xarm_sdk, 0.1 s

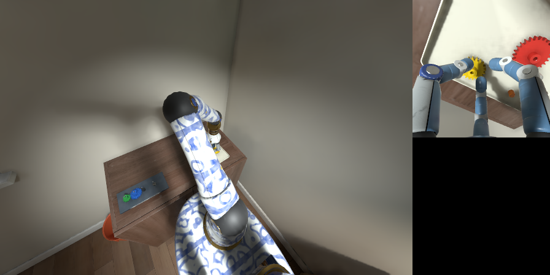R 440 -195 54, -1 1 -100, 99 14 -1, 27, tips 0 -21 146, 18 11 147, -18 10 146. Base. Camera 7 111 755, 57 -34 -75, -51 -86 0
arm.set_servo_cartesian([439.7, -195.0, 54.5, -179.7, -0.6, 98.2])
arm.set_gripper_position(159)
arm.move_thumb(0.0, -21.4, 146.2)
arm.move_index(18.5, 11.0, 146.8)
arm.move_middle(-18.3, 10.4, 146.5)
base.move(0.0, 0.0, 0.0)

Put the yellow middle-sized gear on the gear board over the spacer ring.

arm.set_servo_cartesian([440.9, -222.5, 51.3, -179.9, -0.3, 98.1])
arm.set_gripper_position(157)
arm.move_thumb(0.0, -20.6, 146.2)
arm.move_index(18.5, 11.1, 146.8)
arm.move_middle(-18.3, 10.5, 146.4)
